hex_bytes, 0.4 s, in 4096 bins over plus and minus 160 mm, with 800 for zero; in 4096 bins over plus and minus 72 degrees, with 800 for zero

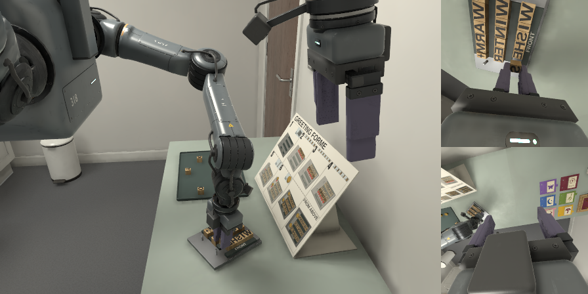R 143 165 365, 15 99 0, 5 -1 -100, 94. L -11 634 691, -8 99 12, 58 14 -80, 21. Base. Camera 697, -1 45 89, 100 2 0

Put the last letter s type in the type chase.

80080080080080080000080380C859800800800DEA800800800
